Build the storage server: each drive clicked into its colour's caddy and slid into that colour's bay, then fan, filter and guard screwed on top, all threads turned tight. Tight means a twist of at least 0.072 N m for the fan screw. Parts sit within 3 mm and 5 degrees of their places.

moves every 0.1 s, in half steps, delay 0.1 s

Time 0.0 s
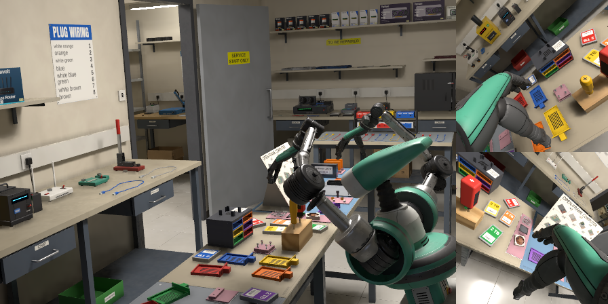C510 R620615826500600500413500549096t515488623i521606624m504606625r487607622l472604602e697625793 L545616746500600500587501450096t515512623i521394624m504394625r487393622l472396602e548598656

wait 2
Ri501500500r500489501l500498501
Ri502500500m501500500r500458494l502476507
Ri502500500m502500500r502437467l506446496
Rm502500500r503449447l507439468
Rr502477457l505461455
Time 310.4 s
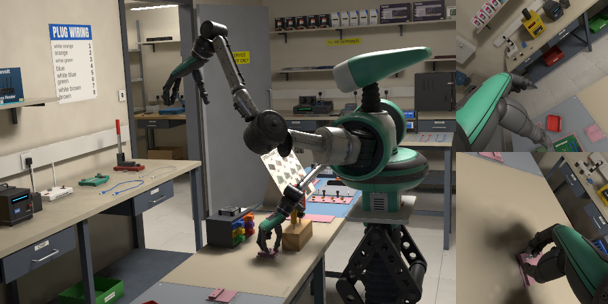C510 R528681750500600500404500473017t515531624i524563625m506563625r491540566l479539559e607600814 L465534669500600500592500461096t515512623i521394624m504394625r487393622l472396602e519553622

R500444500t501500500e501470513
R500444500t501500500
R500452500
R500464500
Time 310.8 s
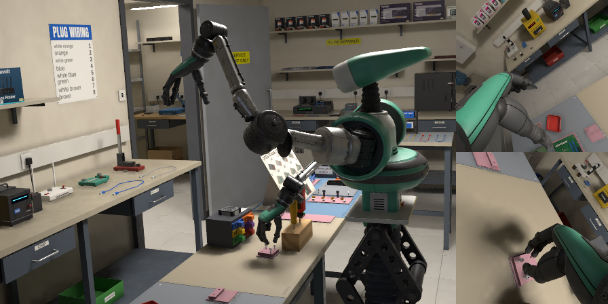C510 R528670750500600500404500473017t515531624i524563625m506563625r491540566l479539559e608595816 L466534669500600500592500461096t515512623i521394624m504394625r487393622l472396602e519553622

R500480500
hold
hold
R499508506
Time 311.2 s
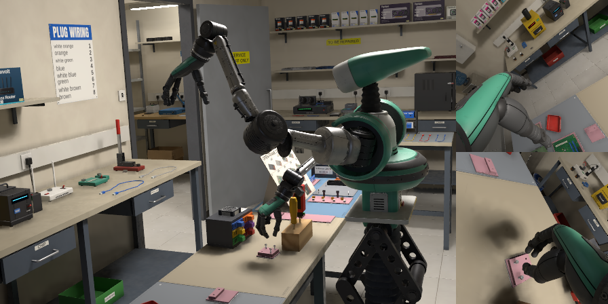C510 R528667750500600500404500473017t515531624i524563625m506563625r491540566l479539559e608594817 L465534669500600500592500461096t515512623i521394624m504394625r487393622l472396602e519553622

R497518512
R497520512
R498516510
R499508506
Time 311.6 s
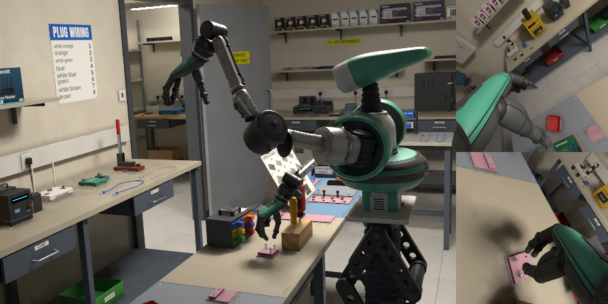C510 R528670752500600500404500473017t515531624i524563625m506563625r491540566l479539559e608595817 L465534669500600500592500461096t515512623i521394624m504394625r487393622l472396602e519553622

hold
R500500500
hold
R500502498
R501516494
R505534489
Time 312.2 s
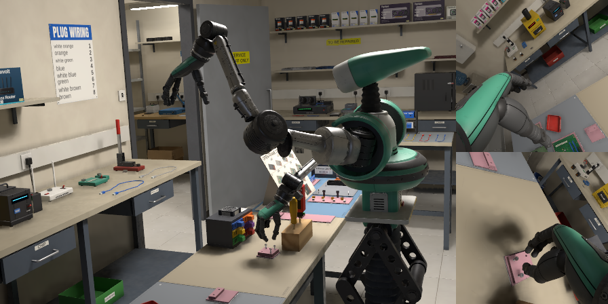C510 R528671752500600500404500473017t515531624i524563625m506563625r491540566l479539559e608596816 L466534669500600500592500461096t515512623i521394624m504394625r487393622l472396602e519553622

R505542489
R502538492
R501530494
R502522499
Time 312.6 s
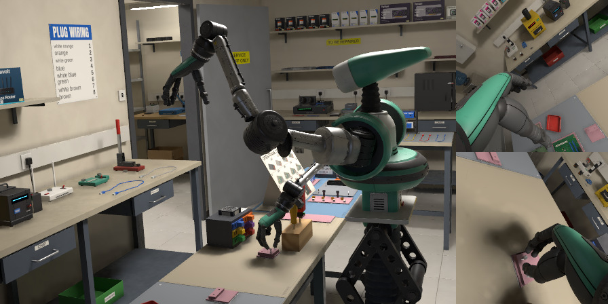C510 R528679750500600500404500473017t515531624i524563625m506563625r491540566l479539559e607600814 L465534669500600500592500461096t515512623i521394624m504394625r487393622l472396602e519553622

R502512500
hold
R500500500
R500500500502500500500
